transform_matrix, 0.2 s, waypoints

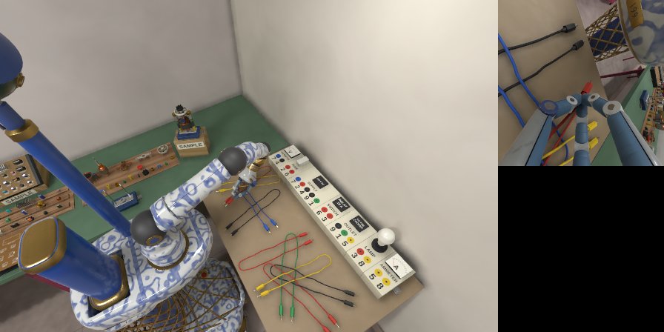R 401 153 61, -73 -17 -67, -52 77 38, 0, tips 0 -7 148, 5 4 148, -7 6 148. Base. Camera 232 -505 1052, 24 60 -76, 88 -47 -10
matrix: -0.447 -0.521 -0.727 0.401 -0.621 0.766 -0.167 0.153 0.643 0.377 -0.666 0.061; gripper: 0.000; thumb: 0.000 -0.007 0.148; index: 0.005 0.004 0.148; middle: -0.007 0.006 0.148
base: 0.000 0.000 0.000

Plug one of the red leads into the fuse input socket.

matrix: -0.447 -0.516 -0.731 0.401 -0.625 0.765 -0.158 0.153 0.640 0.386 -0.664 0.068; thumb: 0.000 -0.001 0.145; index: 0.000 0.000 0.145; middle: 0.000 0.000 0.145
